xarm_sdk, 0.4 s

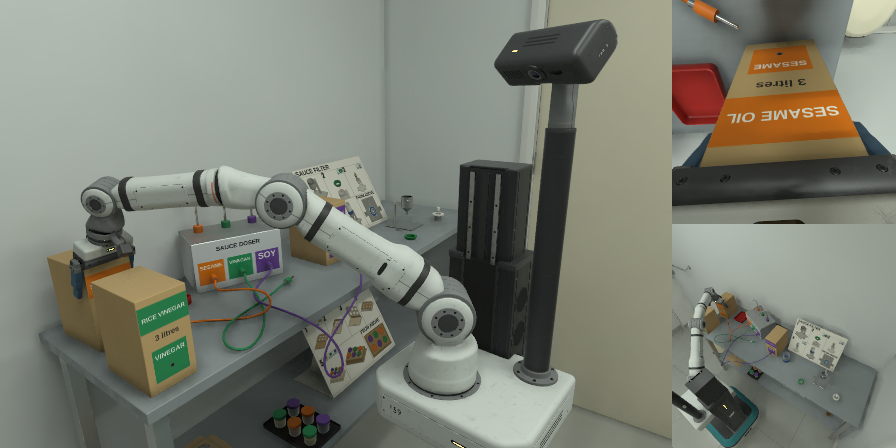R 508 -616 963, 6 -34 -94, 99 16 0, 105. Base. Camera 823 435 1370, -69 -67 -29, -69 73 -4
arm.set_servo_cartesian([508.5, -616.1, 963.2, -180.0, 20.2, 99.2])
arm.set_gripper_position(810)
base.move(0.0, 0.0, 0.0)

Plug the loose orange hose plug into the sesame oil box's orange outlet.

arm.set_servo_cartesian([491.3, -619.9, 962.9, -180.0, 20.2, 108.0])
arm.set_gripper_position(734)
base.move(-0.1, 0.0, 0.0)
